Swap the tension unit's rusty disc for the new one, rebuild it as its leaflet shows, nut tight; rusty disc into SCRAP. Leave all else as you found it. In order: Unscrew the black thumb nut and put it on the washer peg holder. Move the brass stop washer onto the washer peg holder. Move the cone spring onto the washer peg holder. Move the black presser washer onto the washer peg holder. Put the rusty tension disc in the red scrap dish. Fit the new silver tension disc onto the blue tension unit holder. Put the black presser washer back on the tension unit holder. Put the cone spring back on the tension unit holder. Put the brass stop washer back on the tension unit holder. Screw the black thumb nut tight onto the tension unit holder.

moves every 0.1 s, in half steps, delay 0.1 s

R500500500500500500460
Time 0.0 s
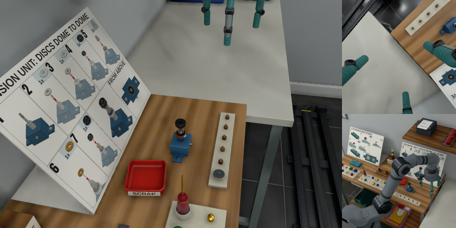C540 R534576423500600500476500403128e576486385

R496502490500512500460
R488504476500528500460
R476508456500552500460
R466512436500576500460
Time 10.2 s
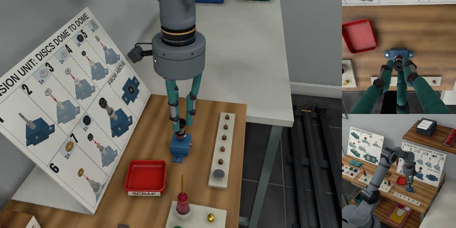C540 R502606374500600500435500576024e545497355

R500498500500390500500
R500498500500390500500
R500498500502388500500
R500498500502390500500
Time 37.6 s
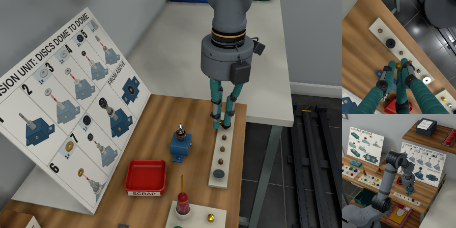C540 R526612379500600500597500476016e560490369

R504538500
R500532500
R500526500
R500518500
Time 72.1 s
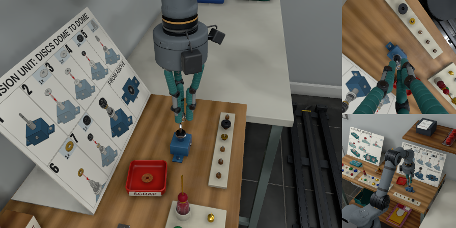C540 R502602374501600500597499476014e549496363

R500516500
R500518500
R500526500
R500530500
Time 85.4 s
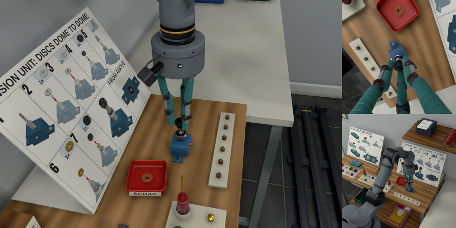C540 R501605374500600500402500518024e546496358

R500502500500610500500
R500502500500610502500
R500502500500612500500
R500502500500612500500
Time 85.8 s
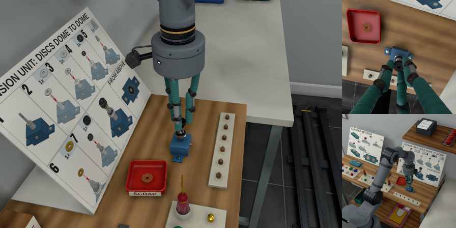C540 R501605374500600500447500585024e545497356

R500502500500612502500
R500502500500612500500
R500502500500602500500
R500502500500564502500
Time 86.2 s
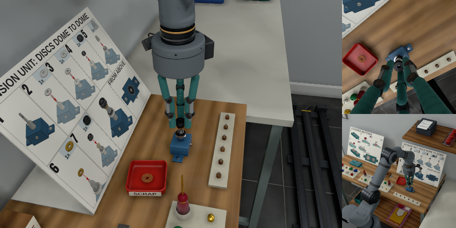C540 R502605374500600500526500597023e545497354

hold
R500502500500504500500
hold
hold
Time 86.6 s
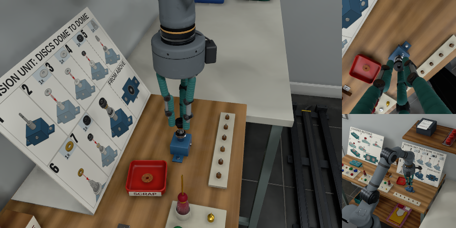C540 R502605374500600500536500593023e545497354

R500502500500452500510
R500502500500406500508
R500502500500388500500
R498498502500388500500
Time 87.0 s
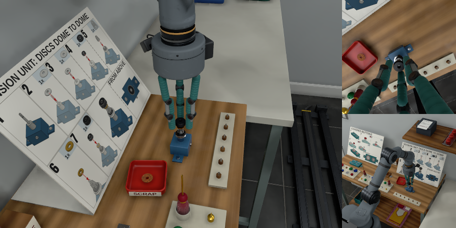C540 R502606374500600500482500598032e545497355

R500498500500388500500
R500500500500390500500
R500500500500390500500
R500500500500390500500
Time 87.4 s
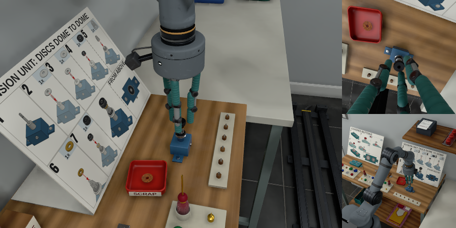C540 R501605374500600501421500561032e545497356

R500500500500388500500
R500500500498390500500
R500500500498390500500
R500500502500390500500
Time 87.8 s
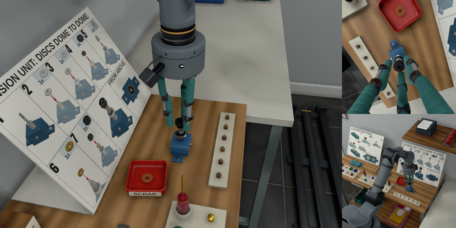C540 R501605374500600500404500472032e546496359

R500500500500388500500
R500500500500388500500
R500500500500388500500
R500500500500388500500
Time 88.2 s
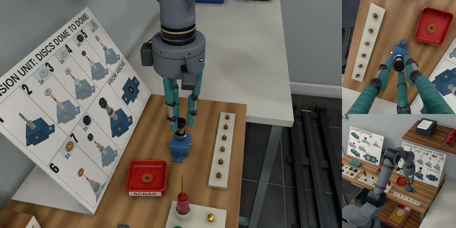C540 R501605375500600500457500410032e547496361

R500500500500390500500
R500500500500390500500
R500500500500388500500
R500500500500388500500
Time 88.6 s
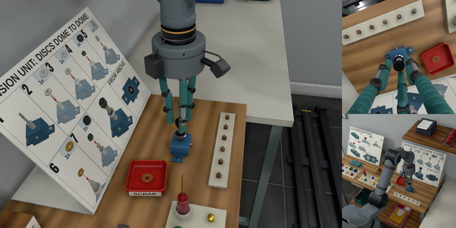C540 R501605374500600500538500408032e548497362

R500500500500390500500
R500500500500390500500
R500500500502390500500
R500500500502388500500
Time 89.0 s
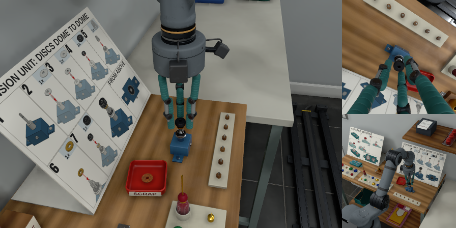C540 R502605375500600500594500466032e549497364

R500500500500388500500
R500500500500390500500
R500500500500390500500
R500500500500404500486
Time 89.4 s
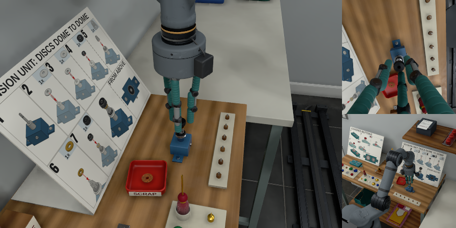C540 R502605375500600500588500547032e549498365

R500500500500480500500
R500500500500564500500
R500500500500606500500
R500500500500612500500
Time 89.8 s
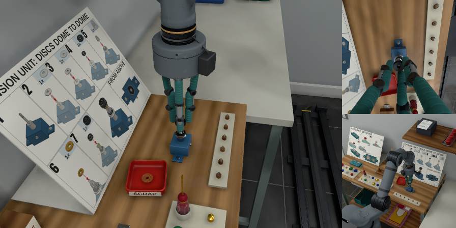C540 R502605375500600500594500534024e549498365

R500500500500612500500
R500500500498612500490
R500500500498612500500
R500502500500612500500
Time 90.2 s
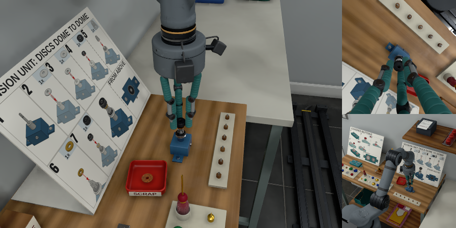C540 R502605374500600500588500452024e549497364

R500502500500612500500
R500500500498610500500
R500500500498610500500
R500500500500612500500
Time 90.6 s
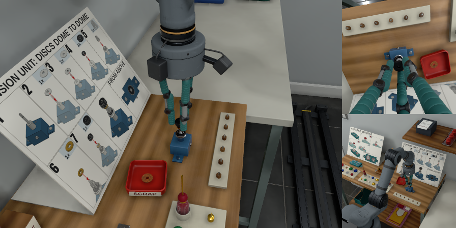C540 R501605374500600500513500401024e547497362

R500500500500612500500
R500500500500610502500
R500500500500610502500
R500500500500612502500
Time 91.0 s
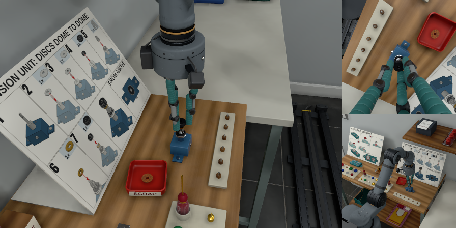C540 R501605374500600500435501424024e546496360

R500500500500610502500
R500500500500610502500
R500500500500610502500
R500500500500612500500
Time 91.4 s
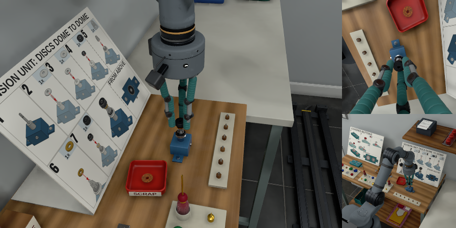C540 R501605374500600500401500487023e546496358

R500500500500610500500
R500500500500612500500e500500498
R500500500500612502500
R500500500500610502500
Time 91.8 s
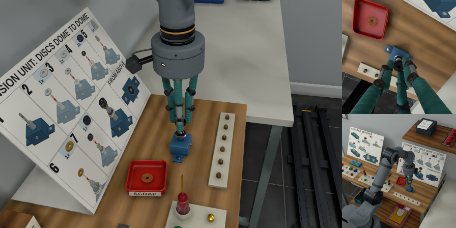C540 R502606375500600500431500572023e545496357

R500500500500610500500
R500500500500612500500
R500500500500610502500
R500500500500602502500
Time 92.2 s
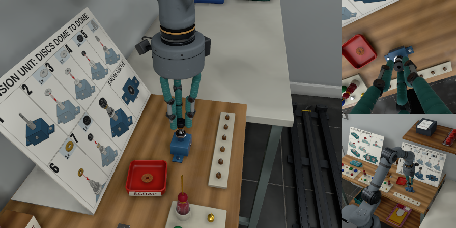C540 R502606374500600500507500600024e545497355

R500500500500564500500
R500500500500524500500
hold
hold
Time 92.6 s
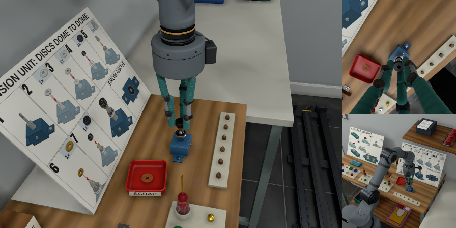C540 R502606374500600500536500593024e545498354

R500500500500452500510
R500500500500406500508
R500500500500390500500
R500500500500390500500
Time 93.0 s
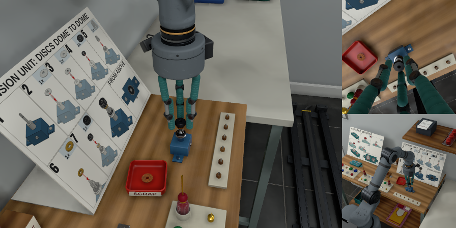C540 R502606374500600500482500598032e545497355

R500500500500388500500
R500500500500390500500
R500500502500388500500
R500500500500388500500
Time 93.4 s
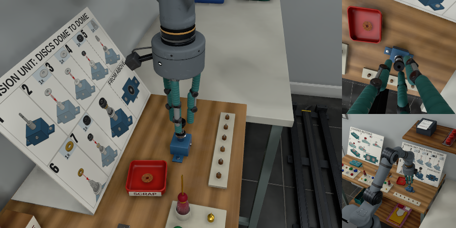C540 R502606375500600501415500552032e546496357

R500500500498390500500
R500500500498390500500
R500500500500390500500
R500500500500390500500
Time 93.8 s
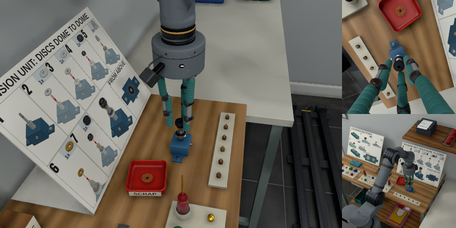C540 R501606375500600500404500472032e546496359

R500500500500390500500
R500500500500390500500
R500500500500388500500
R500500500500388500500
